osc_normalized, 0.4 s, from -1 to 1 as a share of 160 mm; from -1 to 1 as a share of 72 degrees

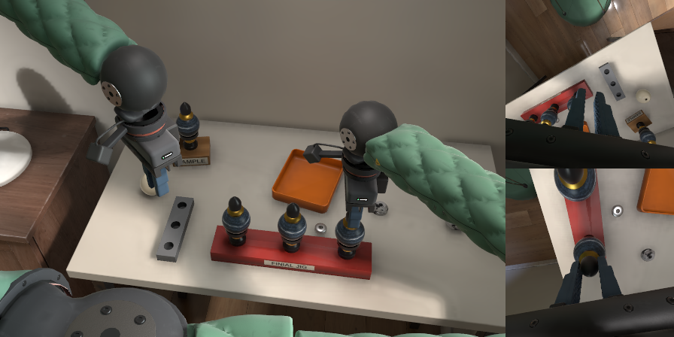R 569 -416 150, 0 0 -100, 98 19 0, 24. L 439 -105 282, 0 0 -100, 58 81 0, 14. Base. Camera -78 -430 913, 67 21 -71, 28 -96 -2

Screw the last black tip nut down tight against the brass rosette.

[-0.002, 0.006, 0.001, 0.000, 0.002, -0.001, 0.28, 0.000, 0.000, 0.000, 0.000, 0.000, 0.000, 0.75, 0.000, 0.000, 0.000]
